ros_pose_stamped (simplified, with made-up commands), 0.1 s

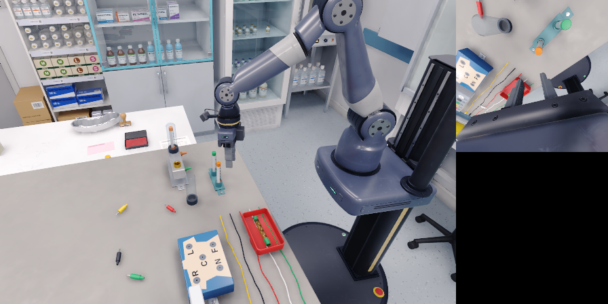R 501 -14 147, -2 19 -98, -39 -91 -17, 36. Base. Camera 648 677 730, -16 -77 -61, -98 19 1
pose: {position: {x: 0.5012, y: -0.0137, z: 0.1474}, orientation: {x: -0.976, y: 0.195, z: 0.030, w: 0.093}}
gripper: {position: 0.0355}
base: {forward: 0.0000, left: 0.0000, turn_left: 0.000}

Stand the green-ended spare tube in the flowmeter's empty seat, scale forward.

pose: {position: {x: 0.5213, y: -0.0654, z: 0.1430}, orientation: {x: -0.997, y: 0.064, z: 0.007, w: 0.045}}
